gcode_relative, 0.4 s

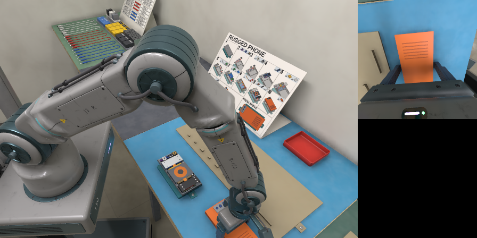R 550 -98 813, 0 1 -100, -86 -50 0, 92. Base. Camera 380 -394 1523, 3 74 -68, 100 -4 0

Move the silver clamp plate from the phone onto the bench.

G91 G1 X-3.3 Y4.3 Z32.5
